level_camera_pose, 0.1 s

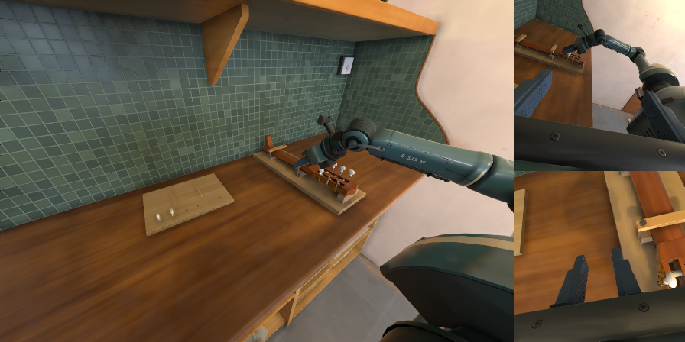R 150 284 506, -41 69 60, 82 0 57, 30. L -287 47 124, 88 13 46, 47 -19 -86, 110. Base. Head -26 32. Camera 429, 0 53 85, 100 0 0
R538571377459569560582500557030 L428512281588513546547481414110 B500500500 E500500

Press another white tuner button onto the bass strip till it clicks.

R525573373460569560583500556030
